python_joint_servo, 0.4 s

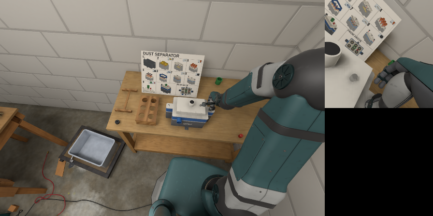R joints -9 23 133 -13 0, 513 85 153, 0 0 -100, 99 16 0, 37, tips 15 18 125, 21 70 125, 4 70 125. Torso joints 709. Base. Head 21 58. Camera 4 198 826, 49 18 -85, 35 -94 0
arm.servo_j([-0.153, 0.406, 2.314, -0.222, -0.005])
arm.gripper.move(0.037)
arm.move_thumb(0.015, 0.018, 0.125)
arm.move_index(0.021, 0.070, 0.125)
arm.move_middle(0.004, 0.070, 0.125)
torso.move(0.709)
base.move(0.000, 0.000, 0.000)
head.move(0.360, 1.017)

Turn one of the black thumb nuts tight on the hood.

arm.servo_j([-0.143, 0.355, 2.415, -0.278, -0.007])
arm.gripper.move(0.031)
arm.move_thumb(0.015, 0.024, 0.124)
arm.move_index(0.021, 0.069, 0.126)
